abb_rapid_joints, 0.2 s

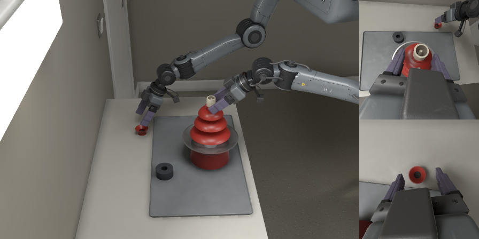R joints 18 -2 5 55 1 -42 -7, 621 -249 932, 51 0 -86, 1 -100 0, 78. L joints -15 10 -38 118 17 -52 -6, 405 9 1112, 66 -33 -68, -44 -90 0, 66. Torso joints 714. Base. Camera 850 1208 1918, -21 -80 -56, -96 27 -2
T_ROB_R: MoveAbsJ [18.4,-2.4,4.7,54.9,1.4,-42.3,-6.8], vmax, fine, tool0;
T_ROB_R: g_MoveTo 78.0;
T_ROB_L: MoveAbsJ [-15.0,10.1,-38.4,117.7,17.3,-51.9,-5.8], vmax, fine, tool0;
T_ROB_L: g_MoveTo 66.3;
Set_torso [713.7];
Set_base [0.0,0.0,0.0];

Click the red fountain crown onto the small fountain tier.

T_ROB_R: MoveAbsJ [19.7,-2.8,4.8,49.2,0.9,-34.0,-6.4], vmax, fine, tool0;
T_ROB_L: MoveAbsJ [-19.6,13.5,-39.4,122.1,22.5,-50.7,-7.9], vmax, fine, tool0;
Set_base [0.0,-0.2,0.0];
